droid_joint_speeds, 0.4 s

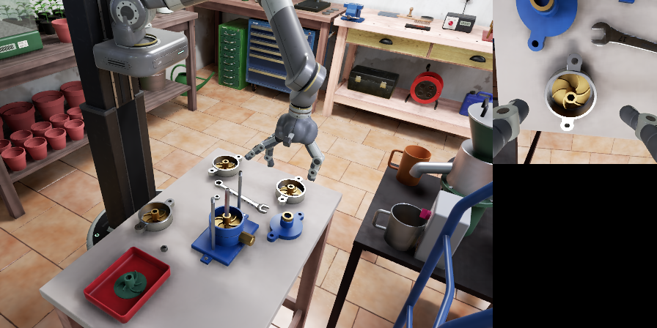R joints -22 67 -52 84 39 69 117, 676 -119 112, -1 0 -100, -100 2 1, 105, tips 0 -65 176, 30 124 157, 0 63 178, -30 123 159. Torso joints 881. Camera 889 -948 713, -32 75 -58, 90 42 5

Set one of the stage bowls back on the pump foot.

[-0.02, 0.19, 0.03, -0.07, 0.20, -0.07, 0.16, 0.31, 0.000, 0.000, 0.000, 0.000, 0.000, 0.000, 0.000, 0.000, 0.000, 0.000, 0.000, 0.000, -0.003]
